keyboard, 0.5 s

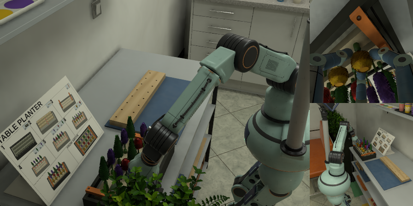R -68 872 745, -35 93 12, -94 -35 -2, 32, tips 0 -25 146, 20 12 146, -20 12 146. Base. Camera 981, 0 59 81, 100 0 0

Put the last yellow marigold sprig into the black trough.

> f1 z10 thumb 0 -8 1 index 10 6 2 middle -9 6 2
